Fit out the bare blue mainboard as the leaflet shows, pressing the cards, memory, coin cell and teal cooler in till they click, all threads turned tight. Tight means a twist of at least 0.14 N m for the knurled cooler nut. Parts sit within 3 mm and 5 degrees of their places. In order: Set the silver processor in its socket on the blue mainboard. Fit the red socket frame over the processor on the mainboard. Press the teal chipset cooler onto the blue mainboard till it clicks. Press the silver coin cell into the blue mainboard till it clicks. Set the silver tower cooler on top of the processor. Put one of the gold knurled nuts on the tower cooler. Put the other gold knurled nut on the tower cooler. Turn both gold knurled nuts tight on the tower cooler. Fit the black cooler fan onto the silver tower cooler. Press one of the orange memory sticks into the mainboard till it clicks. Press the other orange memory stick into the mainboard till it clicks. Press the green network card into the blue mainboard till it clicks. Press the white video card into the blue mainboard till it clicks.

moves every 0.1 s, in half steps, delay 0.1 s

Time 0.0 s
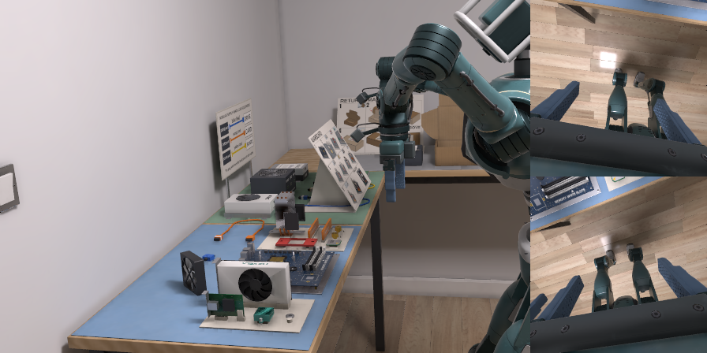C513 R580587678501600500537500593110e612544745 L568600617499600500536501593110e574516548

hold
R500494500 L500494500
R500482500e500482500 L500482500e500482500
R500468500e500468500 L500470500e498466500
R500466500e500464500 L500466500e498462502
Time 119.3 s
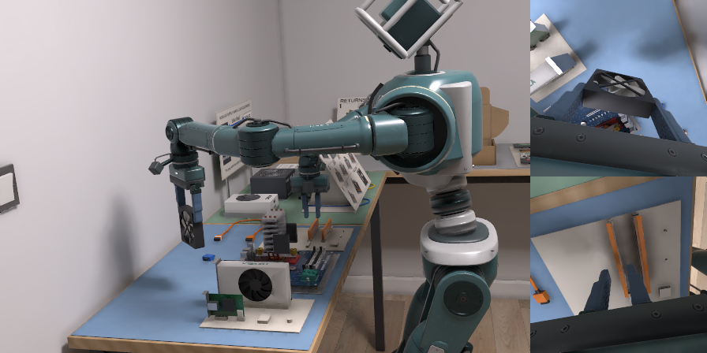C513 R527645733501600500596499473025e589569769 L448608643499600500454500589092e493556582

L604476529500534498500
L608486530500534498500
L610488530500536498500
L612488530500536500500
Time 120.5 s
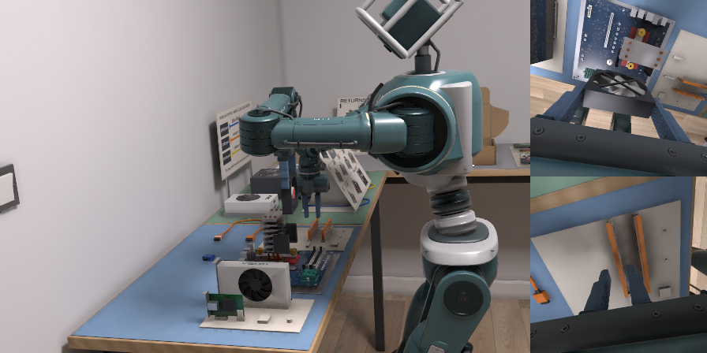C513 R527645733501600500596499473025e589569769 L509603665499600499524501597092e494556594

L486552536502502500500
L490528519
hold
L498500500
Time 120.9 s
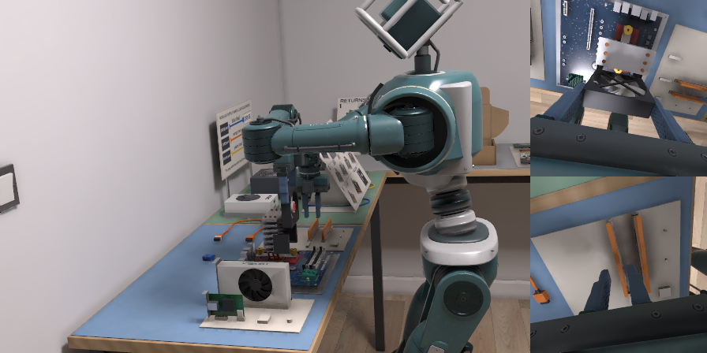C513 R527645733501600500596499473025e589569769 L507612672499600500526500597092e495560598

hold
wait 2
L498500500
L494502501
L490504503
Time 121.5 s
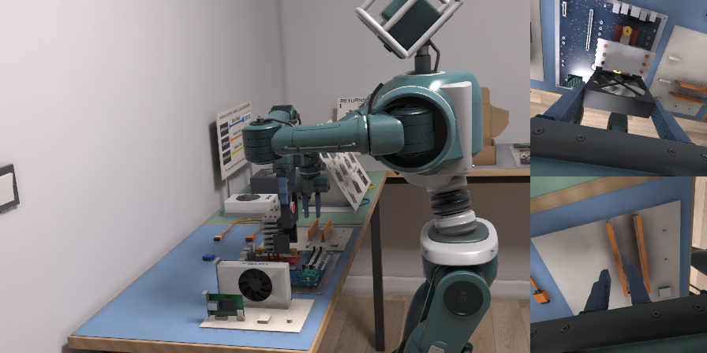C513 R527645733501600500596499473025e589569769 L507612672499600500526500597092e495560598

L490506503
L490506503
L490506501498502500500
L494506501
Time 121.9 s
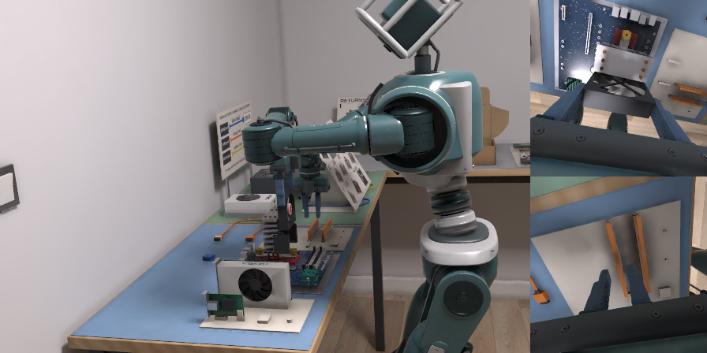C513 R527645733501600500596499473025e589569769 L505614672499600499526501596092e495560598

L498508500500500500500
L500510500
L500512500
L500512500
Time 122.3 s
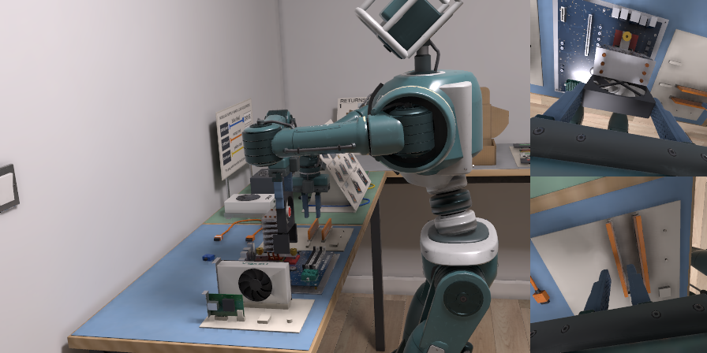C513 R527645733501600500596499473025e589569769 L504616672499600499526501596092e495561598

L500512500
L500510500
L500510500
L500510500
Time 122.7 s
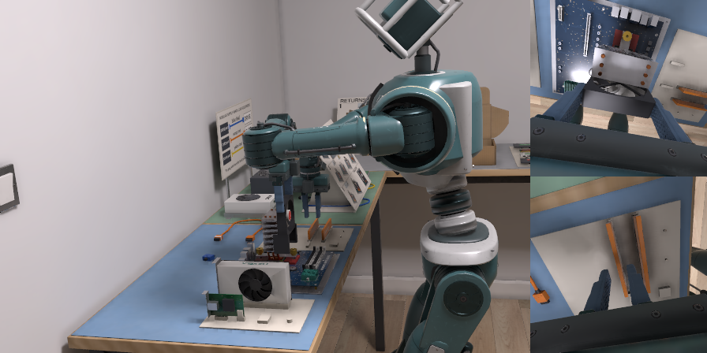C513 R527645733501600500596499473025e589569769 L504618672500600499526501596092e495563598

L500512500
L500512500
L500512500
L500510500
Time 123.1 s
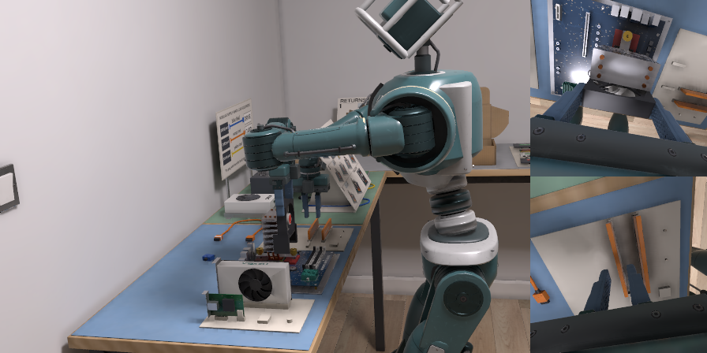C513 R527645733501600500596499473025e589569769 L504621672499600499527501596092e495564598

L500510500
L500510500
L500512500
L500512500
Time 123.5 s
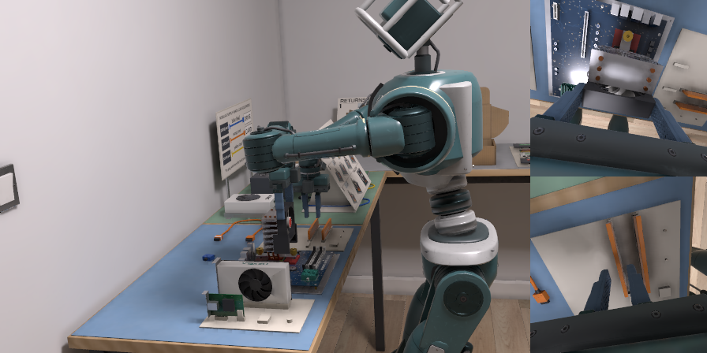C513 R527645733501600500596499473025e589569769 L504623672499600499526501596092e495565598

L500510500
L500510500
L500510500
L500512500
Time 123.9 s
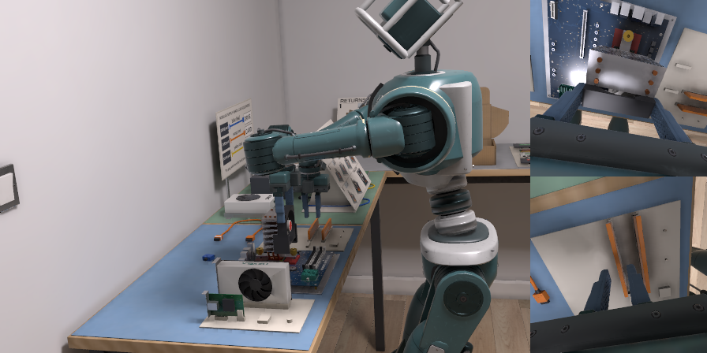C513 R527645733501600500596499473025e589569769 L504626672499600499527501596092e495566598

L500512500
L500512500
L500510500
L500506500
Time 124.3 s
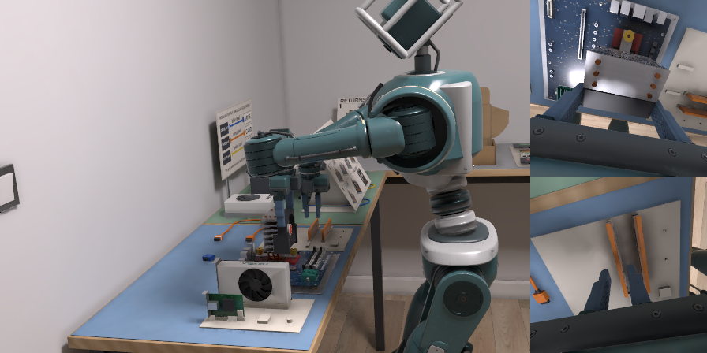C513 R527645733501600500596499473025e589569769 L504628672499600499527501596092e495568598

hold
hold
L500502500500500500510
hold
hold
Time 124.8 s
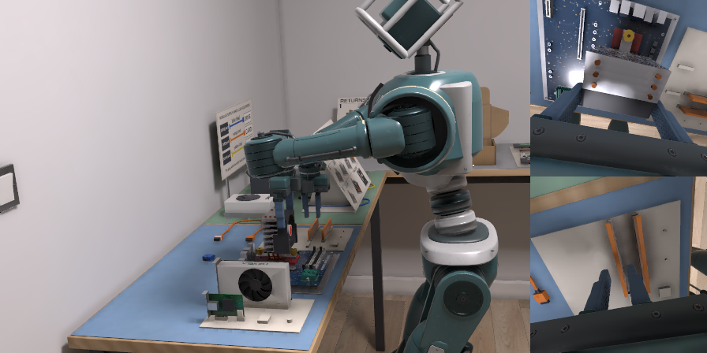C513 R527645733501600500596499473025e589569769 L504628672500600500527500596102e495568598

hold
R500506500 L500494500
R500524500 L500478500
R500536500 L500466500
R500532500e490504497 L500462500
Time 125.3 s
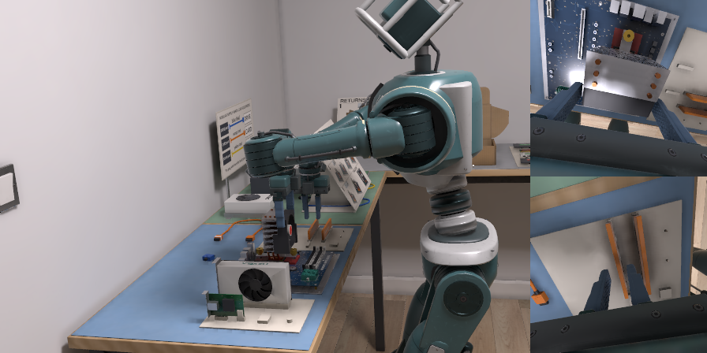C513 R527648733501600500596499473025e588570768 L504625672499600500527501596102e495566598

R500522500500500500475 L497466490
R500510500 L490468469
L481474442
L467482417
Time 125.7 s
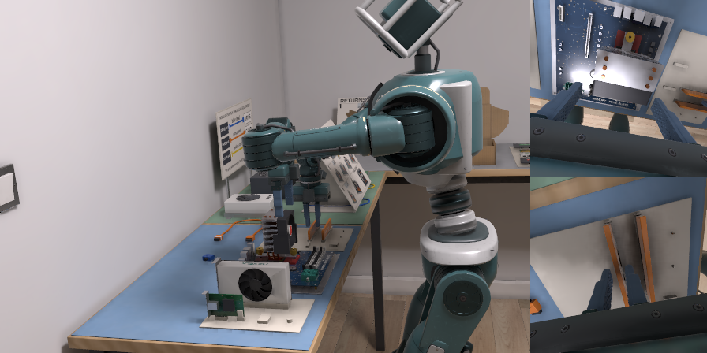C513 R527652733501600500596499473011e587570768 L503618668499600500527501596102e494562591

L455494402500500500492
L449506401
L447514401500500500481
L445518402
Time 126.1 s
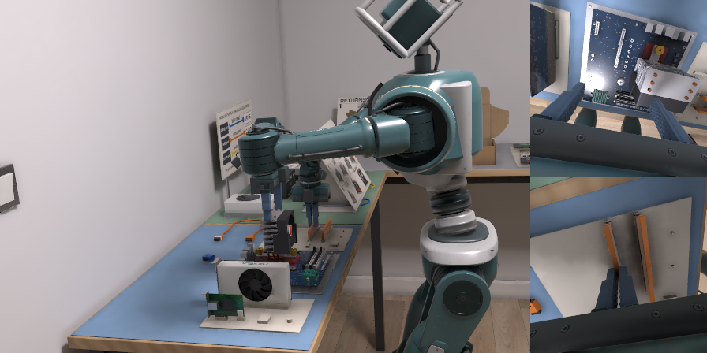C513 R527652733501600500596499473005e587570768 L494618648499600500527500596089e494562570

L445520402498502500484
L445520404
L445520404500500500484
L443518404
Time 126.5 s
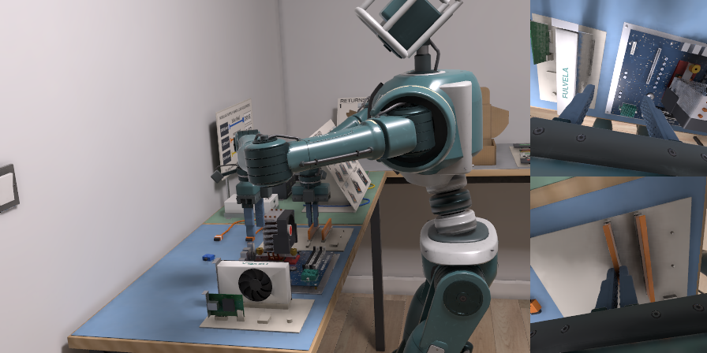C513 R527652733501600500596499473005e587570768 L482622627500600500527501596064e500563552

L443518402500500500484
L443518402
L445524406500500500484
L448534411
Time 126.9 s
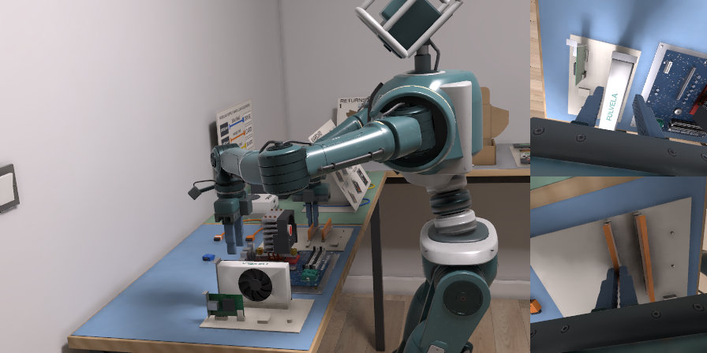C513 R527652733501600500596499473005e587570768 L470626606500600500527500596039e507564539

L460546428498500500485
L478556462e507508491
L493550489
L500526500500500502500
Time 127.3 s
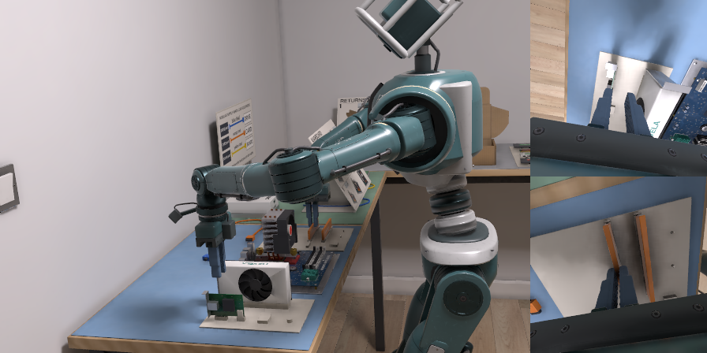C513 R527652733501600500596499473005e587571768 L464636594501600500528500596020e509566537

hold
L500500500
hold
R500492500
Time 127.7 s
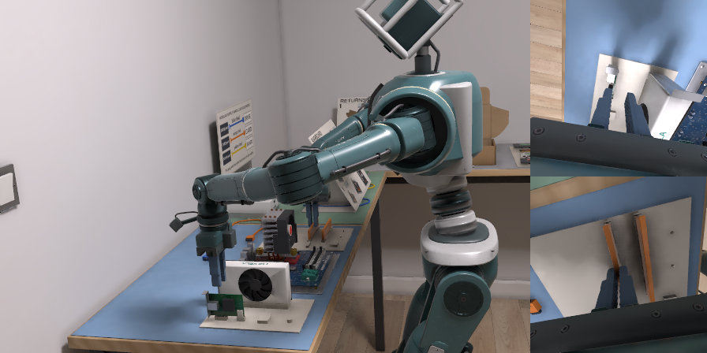C513 R527652733501600500596499473005e587570768 L464638594500600500527500596020e509567536

R500470500
R498454486
R495454454
R493466420500500502500
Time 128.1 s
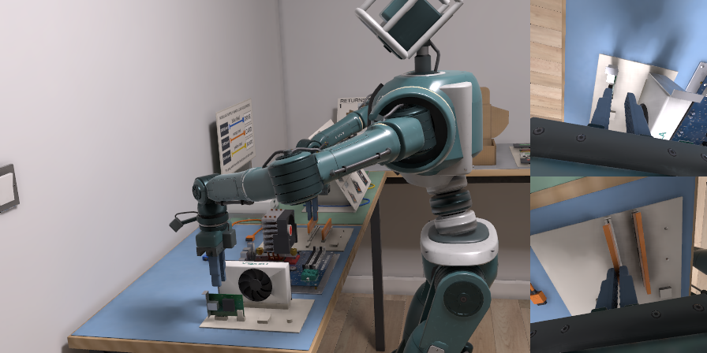C513 R527646731501600500596499473005e588569769 L464638594500600500527500596020e509567536

R491478402
R491488398e429512478
R491492398500500502500
R493490398
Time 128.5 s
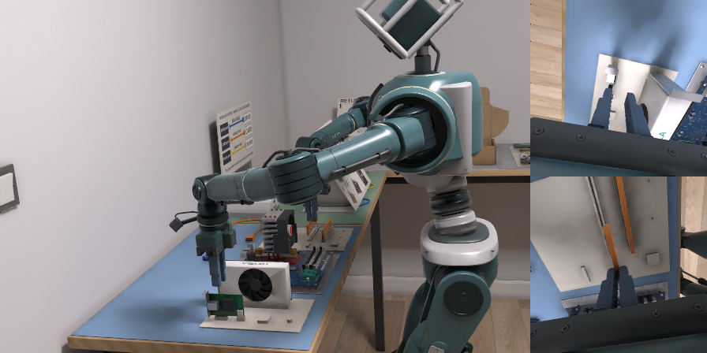C513 R525641708499600501596501473005e573572764 L464638594500600500527500596020e509566536

R492490396500500502500
R493490398
R491490398500500502500
R491492398
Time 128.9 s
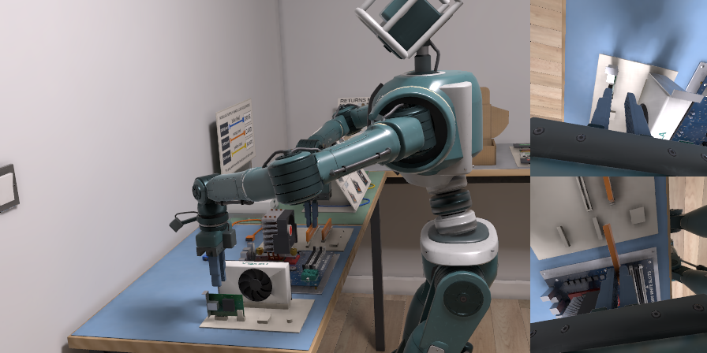C513 R524639687498600501596502473005e556576754 L464638594500600500527500596020e509566536

R491494398498500502500
R494502412
R496518442500500502500
R499528474
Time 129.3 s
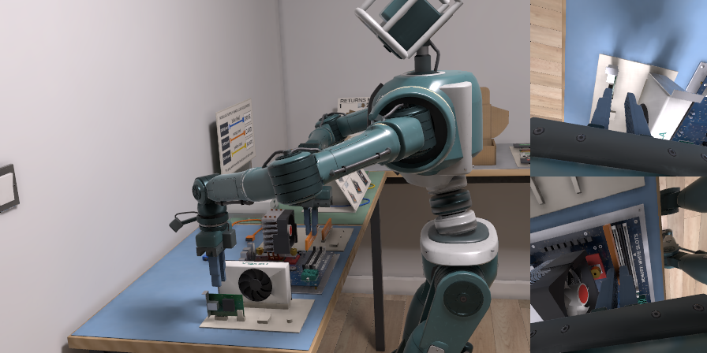C513 R522640669497600501596503473005e544581741 L464638594500600500527500596020e509566536

R499518492
hold
hold
hold
R500504500
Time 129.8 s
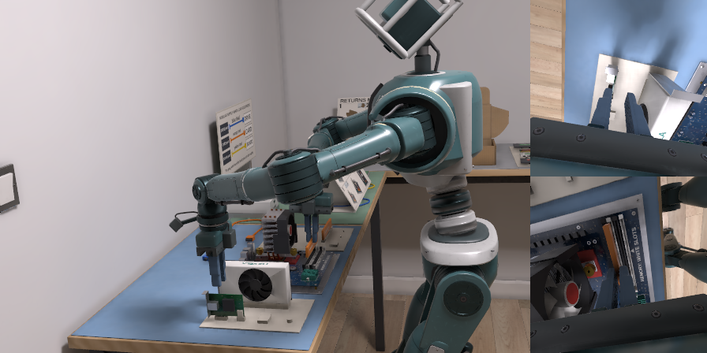C513 R522642668496600501596504473005e544582740 L464638594500600500527500596020e509566536

R500508502
R500512502
R500512502
R500512500
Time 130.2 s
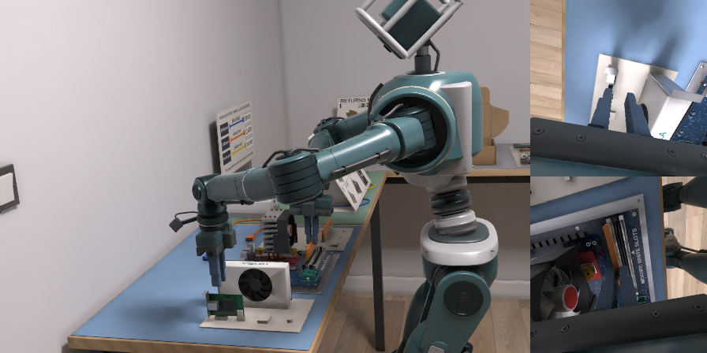C513 R522644668497600501596504473005e544583740 L464638594500600500527500596020e509566536

R500510500
R500510498
R500510498
R500510500
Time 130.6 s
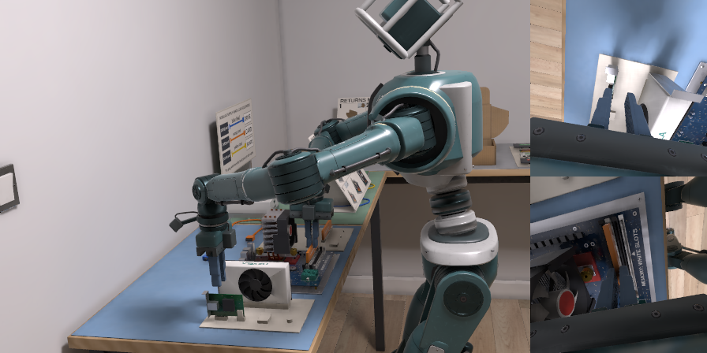C513 R522646668496600501596504473005e544584739 L464638594500600500527500596020e509566536

R500514500
R500516500
R500500500
hold
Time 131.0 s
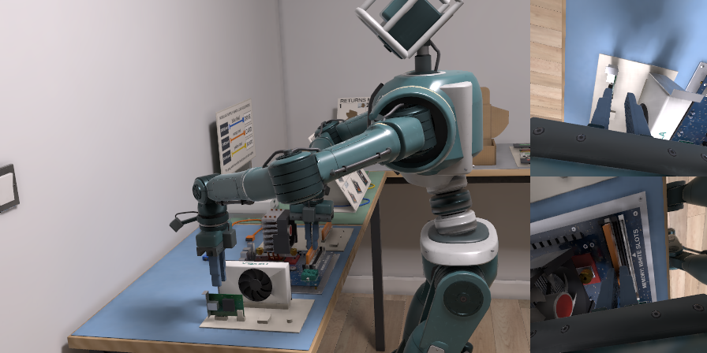C513 R522648668496600501596504473005e545584739 L464638594500600500527500596020e509567536

hold
hold
hold
hold
R502506502
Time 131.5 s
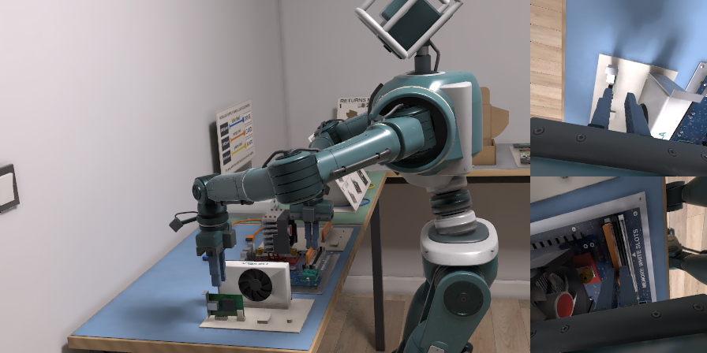C513 R522647668497600501596504473005e545584739 L464638594500600500527500596020e509566536

R502514502
R502522502
R502524504
R502528504
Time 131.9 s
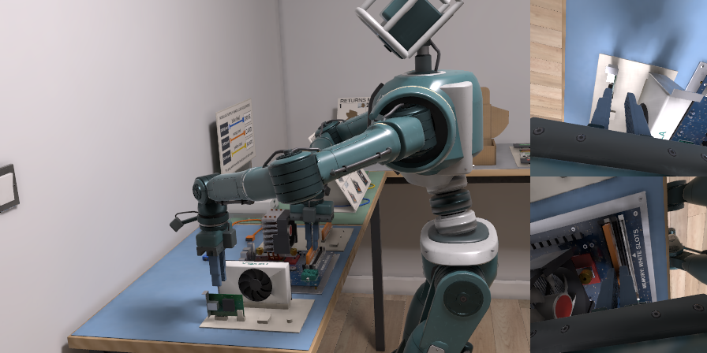C513 R522648668496600501596504473005e545585739 L464638594500600500527500596020e509566537

R504532504
R505534506
R505534506
hold
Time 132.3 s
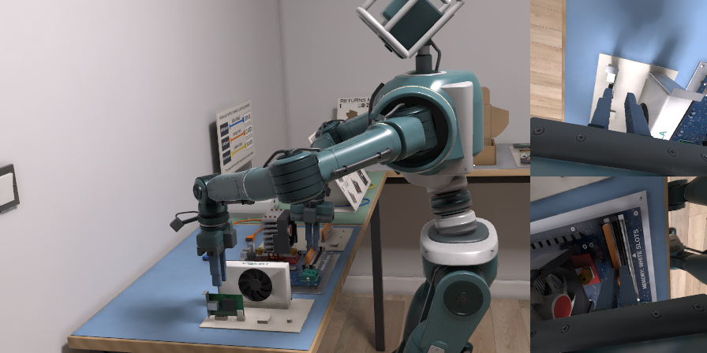C513 R522648668495600501596505474005e545585739 L464638594500600500527500596020e509566537

hold
R503534506
hold
hold
R503526506
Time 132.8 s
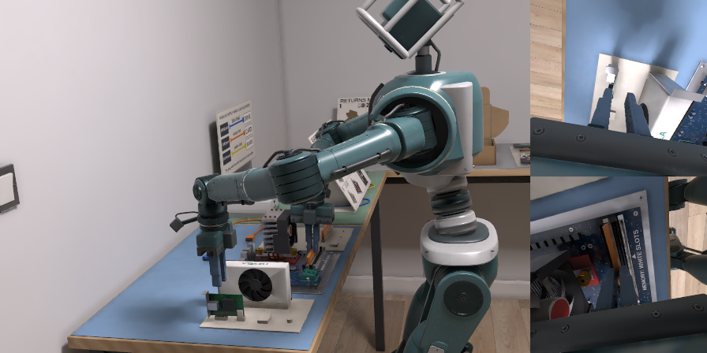C513 R522649668495600501596505474005e545585739 L464638594500600500527500596020e509567537

hold
R502518504
R500512504
R500504502
R500498500502500498500
hold
